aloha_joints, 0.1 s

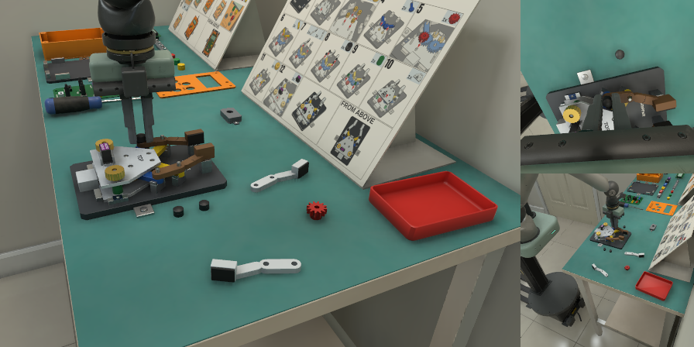R joints -14 34 16 99 -12 49 -46, 518 234 51, -1 0 -100, 99 -16 -1, 13. Torso joints 489. Camera 410 -401 363, 38 77 -52, 90 -43 3
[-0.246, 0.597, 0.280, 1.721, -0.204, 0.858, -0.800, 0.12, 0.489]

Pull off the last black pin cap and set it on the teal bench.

[-0.220, 0.624, 0.300, 1.679, -0.170, 0.918, -0.836, 0.00, 0.489]
